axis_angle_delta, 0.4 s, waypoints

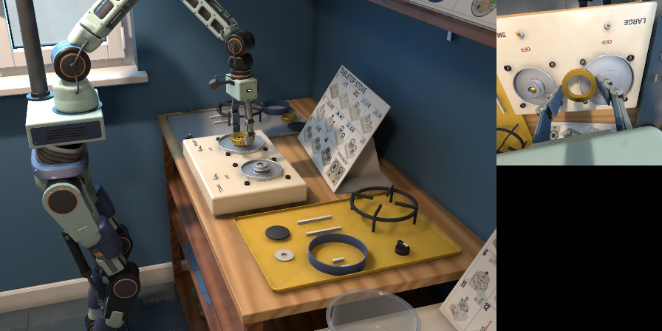R 504 -197 970, 0 -1 -100, -18 98 -1, 75. Base. Camera 50 -1770 1667, 26 86 -44, 96 -29 -1

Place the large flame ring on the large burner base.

position: 1.8 6.6 -0.4; rotation: 0.04 0.01 -1.00 10.1; gripper: 6.5
base: 0.0 0.0 0.0
